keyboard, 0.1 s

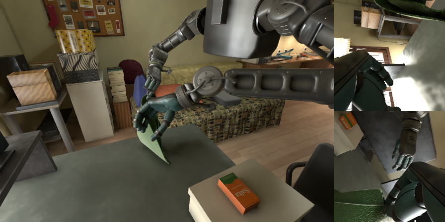R -90 255 618, -46 82 -34, 27 -23 -93, 0, tips 16 42 123, 17 54 125, 6 45 63, -10 43 56. L -60 264 364, -53 70 -47, 66 0 -75, 41, tips 15 -19 124, 21 -75 125, 4 -76 125, -12 -76 122. Base. Camera 563, -1 47 88, 100 2 0

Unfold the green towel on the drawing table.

R> a15 r15 s2 k2 e1 l1
